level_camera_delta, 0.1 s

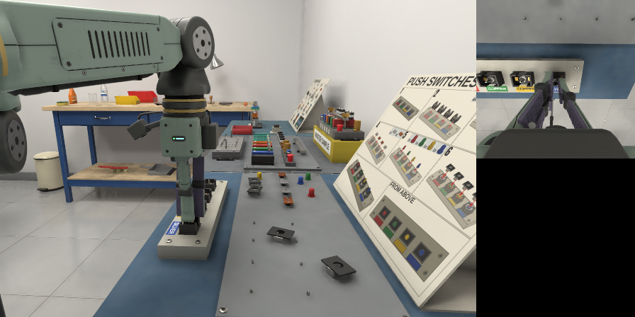R -79 196 449, 0 100 0, -7 0 -100, 8. Base. Camera 246, 0 25 97, 100 0 0

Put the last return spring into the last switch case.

R500500500500500500498 B500500500
